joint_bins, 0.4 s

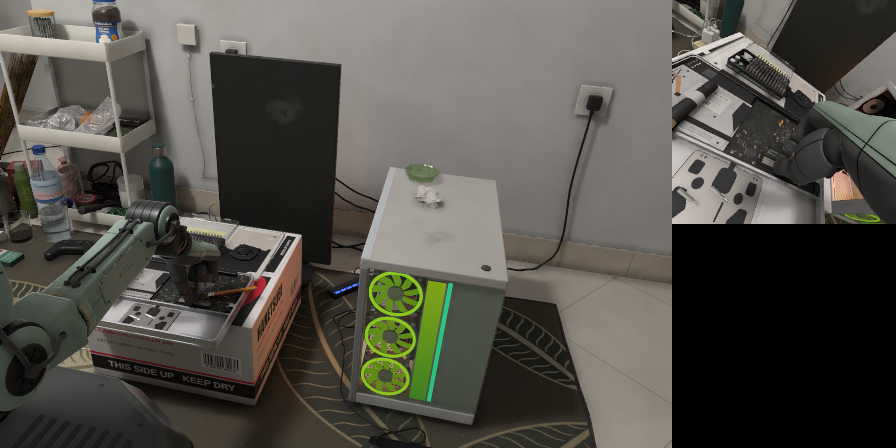R joints -88 -1 97 -3 -61 6, 85 487 263, -1 -4 -100, 12 99 -4, 0, tips 19 49 149, 23 62 150, 8 54 76, -14 51 68. Torso joints 191. Camera 532 -326 943, -16 86 -49, 98 21 5

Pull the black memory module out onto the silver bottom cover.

128 128 132 128 124 127 0 128 128 128 128 128 128 128 128 128 128 128 128 128
